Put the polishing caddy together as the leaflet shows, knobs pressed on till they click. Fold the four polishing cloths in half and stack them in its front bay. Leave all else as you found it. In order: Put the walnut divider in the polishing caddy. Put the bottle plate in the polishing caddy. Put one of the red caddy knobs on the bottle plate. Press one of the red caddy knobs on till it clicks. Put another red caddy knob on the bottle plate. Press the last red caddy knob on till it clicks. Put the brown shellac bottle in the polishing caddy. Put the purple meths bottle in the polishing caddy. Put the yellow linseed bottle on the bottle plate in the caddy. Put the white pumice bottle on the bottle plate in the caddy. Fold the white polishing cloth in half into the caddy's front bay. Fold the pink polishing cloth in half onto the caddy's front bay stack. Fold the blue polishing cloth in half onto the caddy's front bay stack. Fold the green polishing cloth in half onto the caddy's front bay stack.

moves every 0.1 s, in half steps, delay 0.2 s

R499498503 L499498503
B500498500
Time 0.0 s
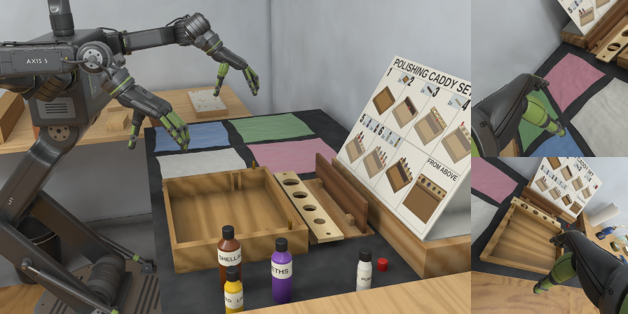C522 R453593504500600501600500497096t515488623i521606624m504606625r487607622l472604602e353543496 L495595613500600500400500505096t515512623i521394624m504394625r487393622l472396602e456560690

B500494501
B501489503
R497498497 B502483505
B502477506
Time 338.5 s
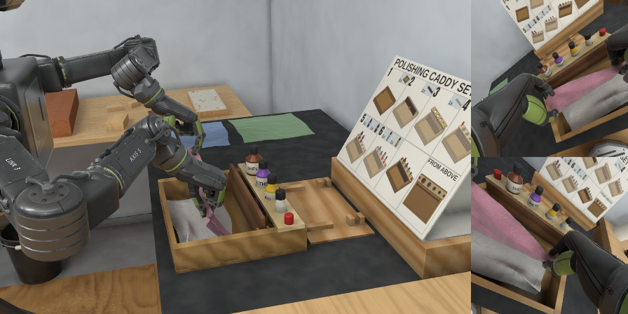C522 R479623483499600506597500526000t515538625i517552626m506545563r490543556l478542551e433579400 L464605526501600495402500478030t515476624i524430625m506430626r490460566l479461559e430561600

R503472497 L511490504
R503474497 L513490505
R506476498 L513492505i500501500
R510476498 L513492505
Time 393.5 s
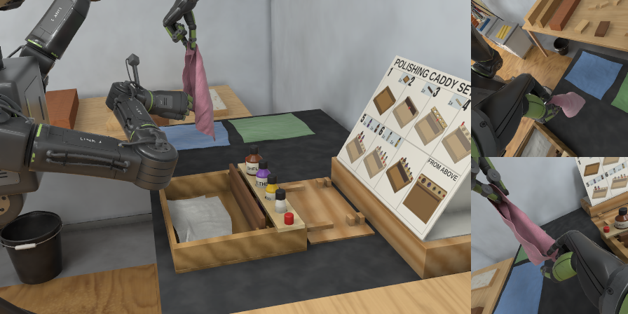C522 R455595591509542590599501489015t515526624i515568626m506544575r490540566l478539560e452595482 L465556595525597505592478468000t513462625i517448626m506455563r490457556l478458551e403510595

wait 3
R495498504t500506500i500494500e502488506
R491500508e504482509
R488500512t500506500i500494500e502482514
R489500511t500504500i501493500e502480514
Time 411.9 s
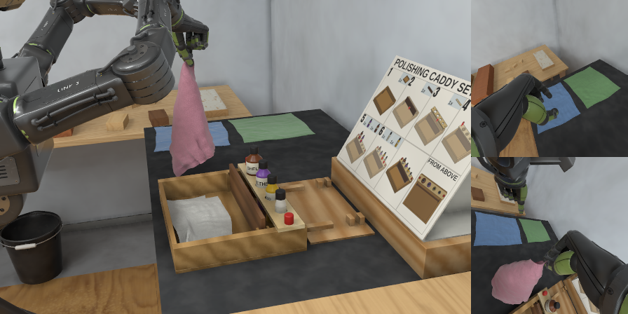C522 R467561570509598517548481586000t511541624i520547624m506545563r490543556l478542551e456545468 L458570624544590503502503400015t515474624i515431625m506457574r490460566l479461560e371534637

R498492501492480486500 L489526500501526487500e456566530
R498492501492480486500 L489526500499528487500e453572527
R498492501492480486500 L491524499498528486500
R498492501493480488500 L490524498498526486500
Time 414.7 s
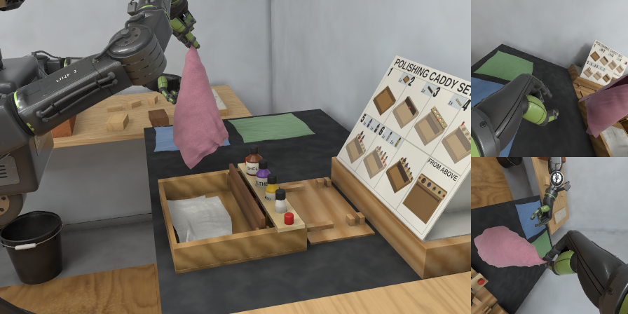C522 R469553574556582512454519587000t510541624i520546624m506545563r490543556l478542551e452540481 L453599614540547421411500454016t515475624i515431626m506457574r490460566l479461560e336577643

hold
R498498496
L498496496
hold
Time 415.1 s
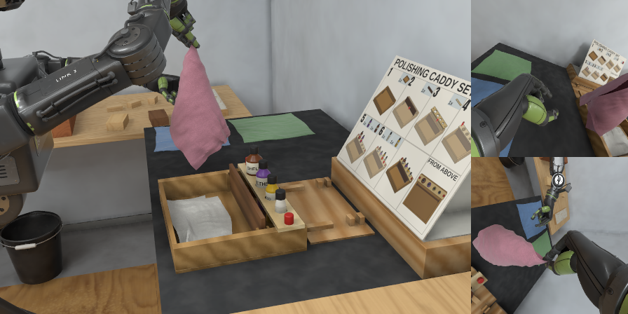C522 R469552574556582512454519586000t510541624i520546624m506545563r490543556l478542551e452540481 L453599614539547421411500455016t515475624i515431626m506457574r490460566l479461560e336577643

hold
hold
hold
hold
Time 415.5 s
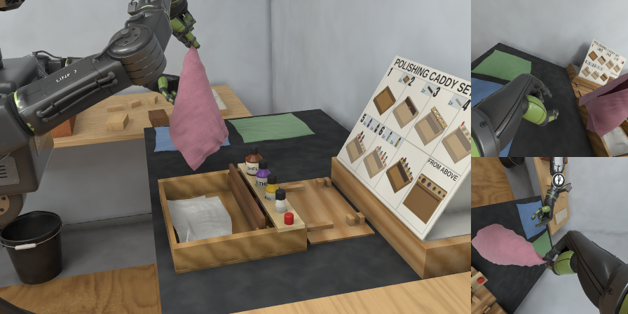C522 R469553573556582512454519586000t510541624i520546624m506545563r490543556l478542551e452540481 L453599614539547421411500455016t515475624i515431626m506457574r490460566l479461560e336577643

hold
hold
hold
L502498490499498498500t500499500i500502500
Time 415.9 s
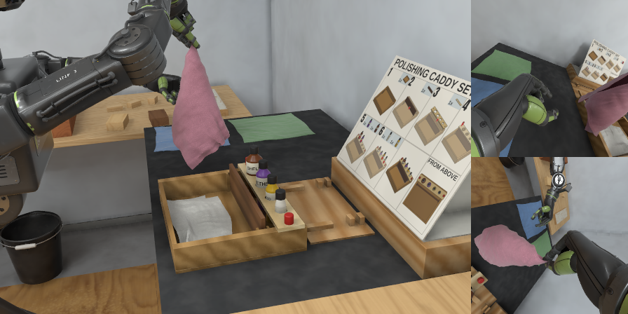C522 R469553574556582512454519586000t510541624i520546624m506545563r490543556l478542551e452540481 L453599614539547421411500455016t515475624i515431626m506457574r490460566l479461560e336577643

L504502485t500495499i500506499m500500499r500500499l500500499
L507504480497498499500t500499500i500501500m500500501r499500500l501500500
L509502476497498497500t500496499i500504499m499500500r500500499l500500499e509484505
L511502474497498497500t500501500i499499500m500500501r500500501l500500501
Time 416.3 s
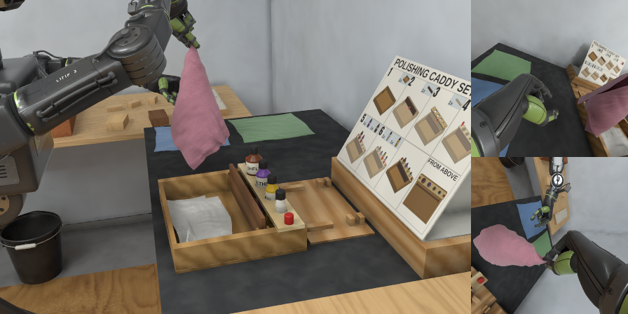C522 R469553574556582512454519586000t510541624i520546624m506545563r490543556l478542551e452540481 L454600612540546421411500454012t515472624i516435625m506457573r490460566l479461559e337576643

L511504474495498498500t500501501
L512506471495496498500
L511506469497496497500
L511504469497496497500
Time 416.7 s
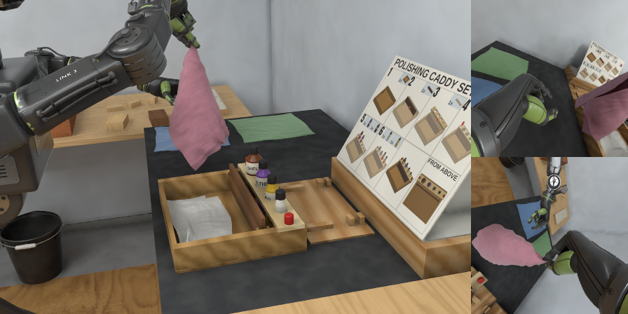C522 R469553573556582512454519586000t510541624i520546624m506545563r490543556l478542551e452540481 L457601607542543420412500453012t515473624i515434625m506457574r490460566l478461560e340573644

L512504471497496497500
L511504474497498497500l500500499
L509504476497498497500
L508502479497498497500
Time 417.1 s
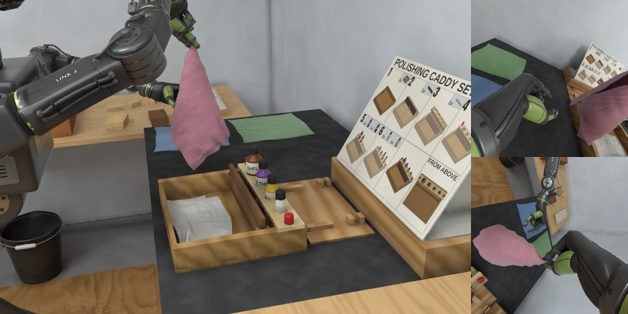C522 R469553573556582512454519586000t510541624i520546624m506545563r490543556l478542551e452540481 L460603601545540420413500451013t515473625i515434625m506457574r490460567l478461560e345571645

L504500483497498499500
L501498487
hold
hold
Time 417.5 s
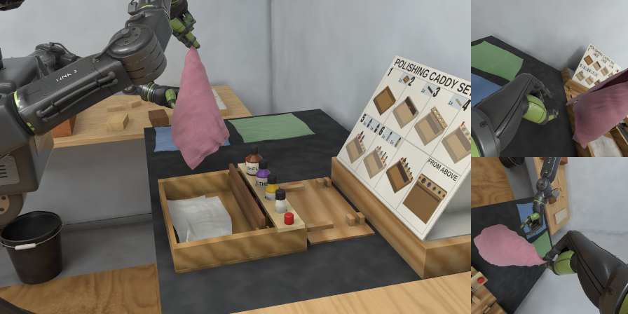C522 R469553574556582512454519586000t510541624i520546624m506545563r490543556l478542551e452540481 L462603598546537419413500451013t515473625i515434625m506457574r490460567l478461559e347570645

L499498494
hold
hold
hold
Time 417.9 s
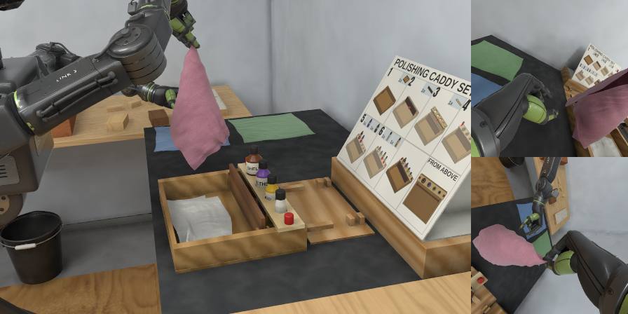C522 R469553574556582512454519586000t510541624i520546624m506545563r490543556l478542551e452540481 L462603598546537419413500450013t515473625i515434625m506457574r490460567l478461559e348570646

hold
L503500492501500502500
L508502488503500501500
L513502484503498501500
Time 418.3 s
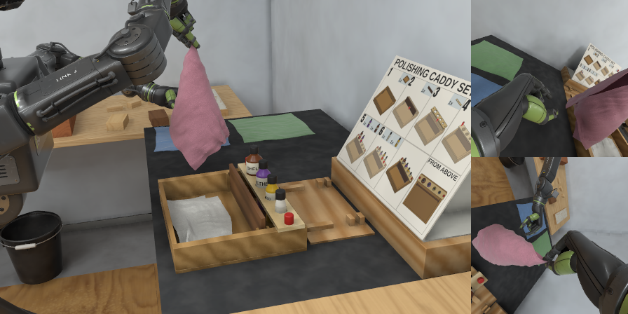C522 R469553574556582512454519586000t510541624i520546624m506545563r490543556l478542551e452540481 L462603598546537419413500450013t515473625i515434625m506457574r490460567l478461559e348570646

Re498500505 L516502480503496501500e522504501
L515504478503494501500
L519504472502496499500
L519512472503496501500
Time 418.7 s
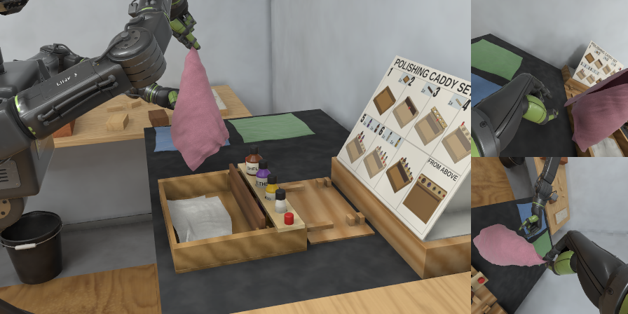C522 R469552574556582512454519586000t510541624i520546624m506545563r490543556l478542551e452540481 L464603595546539420414500449013t515473625i515434625m506457574r490460567l478461559e352570646

L516500476
L509498476503496501500
Re501500502 L504498474e515514500
L504498474
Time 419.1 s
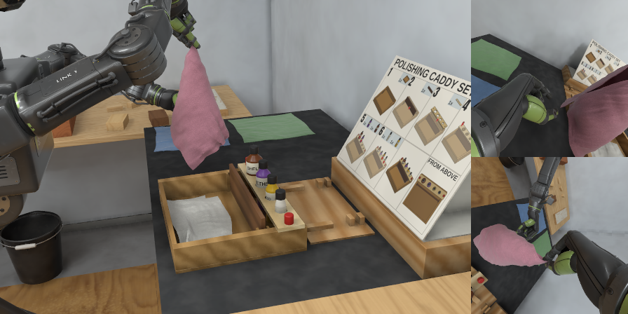C522 R469553573556582512454519586000t510541624i520546624m506545563r490543556l478542551e452540481 L468606590548540422415500448013t515473625i515434625m506457574r490460567l478461559e358571646

L503500477
L506496478
L507496482
L509498485
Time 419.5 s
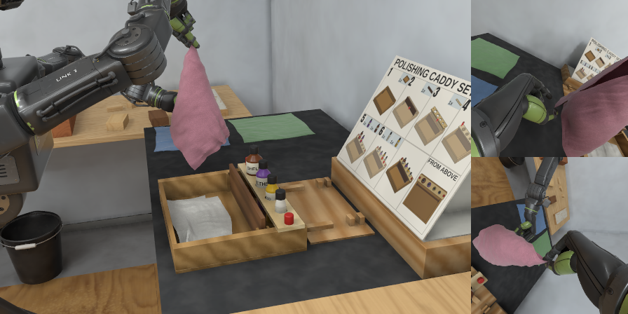C522 R469553574556582512454519586000t510541624i520546624m506545563r490543556l478542551e452540481 L470606586549541423415500447013t515473625i515434625m506457574r490460567l478461559e361574646

L508500488e512516497
L509498490
L508500492
L508496494
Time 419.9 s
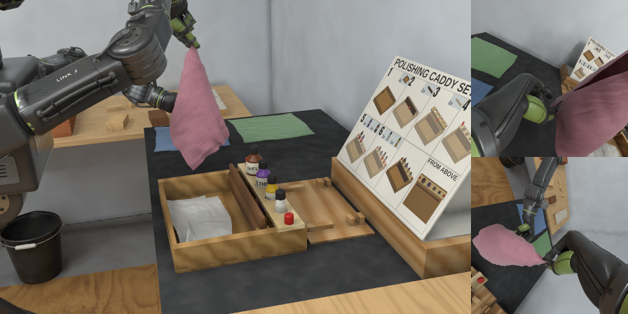C522 R469552573556582512454519586000t510541624i520546624m506545563r490543556l478542551e452540481 L472606583548541423415499447013t515473625i515434625m506457574r490460567l478461559e364576646

L506498493
hold
hold
hold
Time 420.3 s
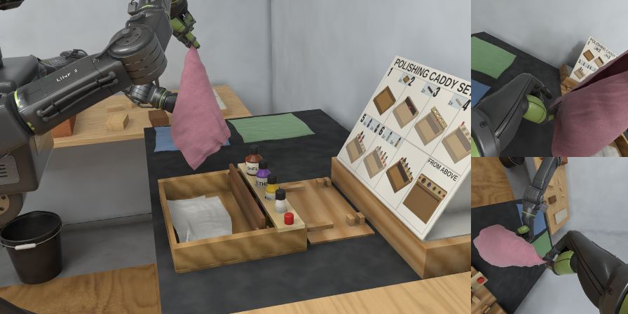C522 R469553574556582512454519586000t510541624i520546624m506545563r490543556l478542551e452540481 L474606582549541423415500447013t515473625i515434625m506457574r490460567l478461559e366577646

hold
hold
L503496497
L507496495e507514497
L508498494
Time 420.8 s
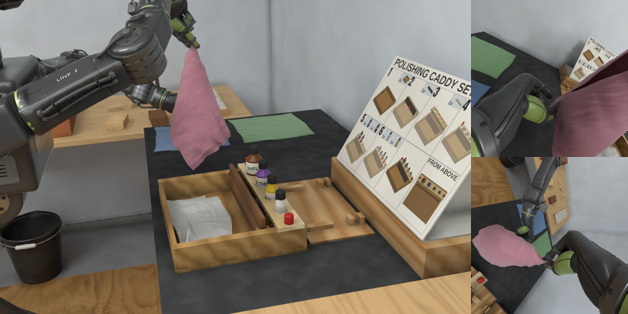C522 R469553574556582512454519586000t510541624i520546624m506545563r490543556l478542551e452540481 L474606582549541423415500447013t515473625i515434625m506457574r490460567l478461559e366577645

L508498494
L510496493
L508496494
hold
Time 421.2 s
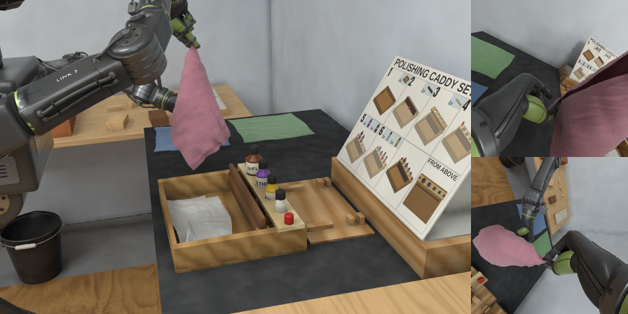C522 R469553574556582512454519586000t510541624i520546624m506545563r490543556l478542551e452540481 L476606581549541423415500447013t515473625i515434625m506457574r490460567l478461559e368579645

L498498496
hold
L498498496
hold
hold
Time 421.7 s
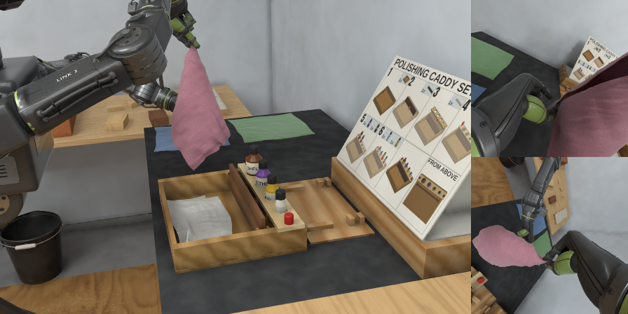C522 R469553574556582512454519586000t510541624i520546624m506545563r490543556l478542551e452540481 L477606581549541423415500447013t515473625i515434625m506457574r490460567l478461559e369579645

hold
L498496496t500494499i500505500e499510498
L499496494
L499498492t500494500i501505500
L499498492i501505500
L499498494t500497500i501505500
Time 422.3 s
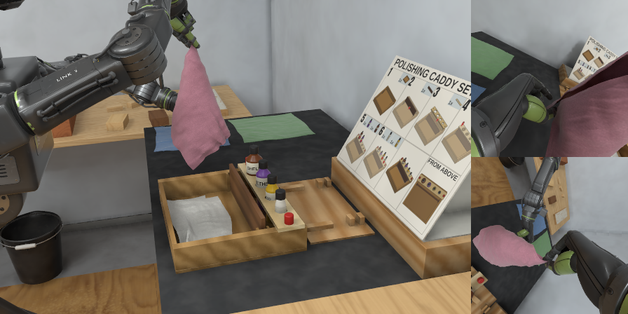C522 R469553574556582512454519586000t510541624i520546624m506545563r490543556l478542551e452540481 L477606580549541423415500447006t515468624i515438625m506457574r490460567l478461559e369580645

L499498494t500496500i500505500
Lt500495500i500505500
Lt500496500i500505500
Lt500495500i501505500
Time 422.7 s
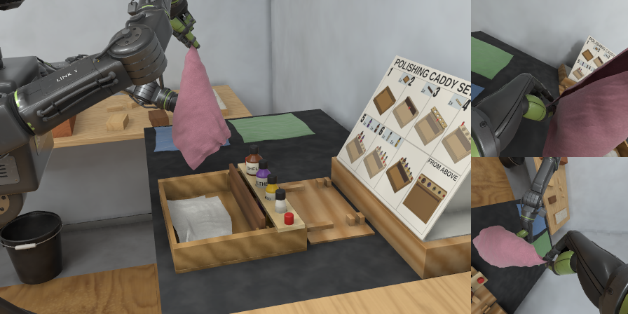C522 R469553573556582512454519586000t510541624i520546624m506545563r490543556l478542551e452540481 L477606579549541423415500447000t515464624i516444626m506457574r490460567l478461559e369581645

Lt500495500i501505499
Lt500493499i501506498
Lt500492499i501507498
Lt500494498i501507498r500500499
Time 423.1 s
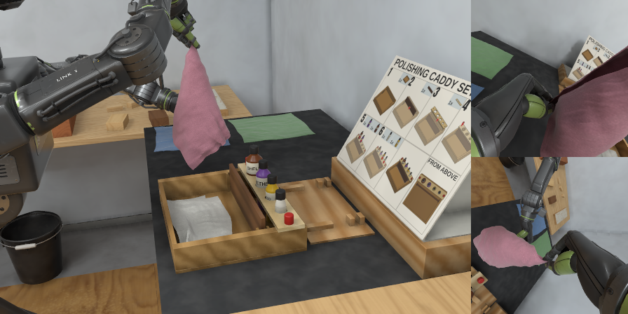C522 R469553573556582512454519586000t510541624i520546624m506545563r490543556l478542551e452540481 L477606579549541423415500447000t515461625i516446626m506457574r490460567l478461559e369581645

Lt501490496i502512496m500500498r500500497l501499498
Lt501485494i502516494m500500497
Li502514495m500500497r500500497l501499497
Lm500500497r500500497
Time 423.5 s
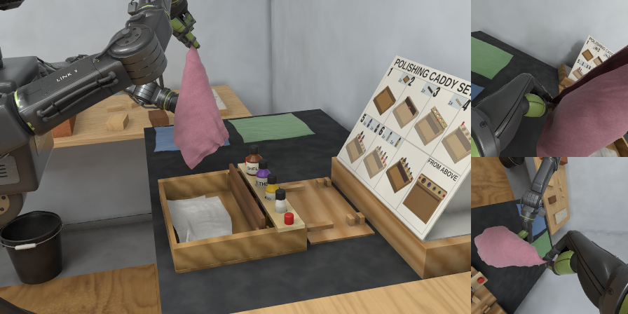C522 R469553573556582512454519586000t510541624i520546624m506545563r490543556l478542551e452540481 L477606579549541423415500447000t515463626i517448626m506457573r490460565l479461558e369581645

Lt501483495m500500497r500500497l500500498
Lm500500497r500500497l500500498
Lm500500497r500500497l500500498
Lm500500497l500499498
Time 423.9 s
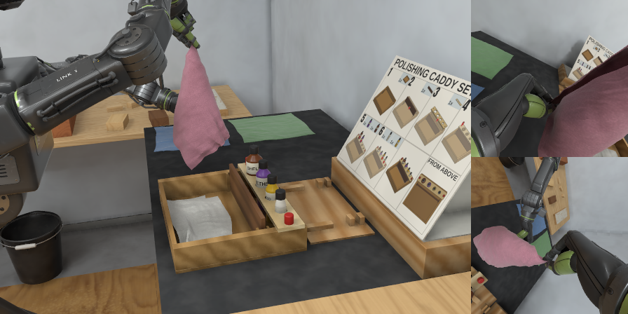C522 R469553574556582512454519586000t510541624i520546624m506545563r490543556l478542551e452540481 L477606579549541423415500447000t515463626i516448626m506456569r490460561l479460555e369581645

Lm500500497r500499497l500499498
Lm500500497l500499498
Ll500499498
R498496494 L497494499503500501500m500499498r500499499
